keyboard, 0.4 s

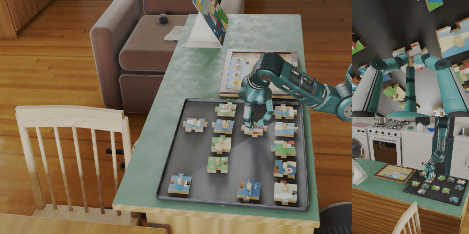R 183 848 1160, 0 100 0, 39 0 -92, 14, tips 0 -13 153, 14 8 152, -14 8 152. Base. Camera 879, -4 57 82, 100 7 0

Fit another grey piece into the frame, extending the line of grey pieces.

> x14 thumb 0 8 -3 index -10 -5 -5 middle 10 -5 -5
